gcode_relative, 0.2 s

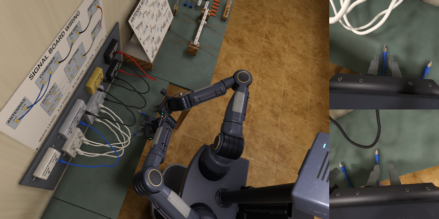R 451 -335 868, 59 2 -81, -20 -97 -17, 21. L 485 -178 858, 55 16 -82, 27 -96 0, 21. Base. Camera 398 172 1985, 0 -43 -91, -94 -31 15

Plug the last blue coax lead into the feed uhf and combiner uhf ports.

T1 G91 G1 X0.4 Y-1.5 Z-3.1 A0.2 B0.1 C-0.5 S21.3
T2 G91 G1 X2.0 Y-0.8 Z-2.8
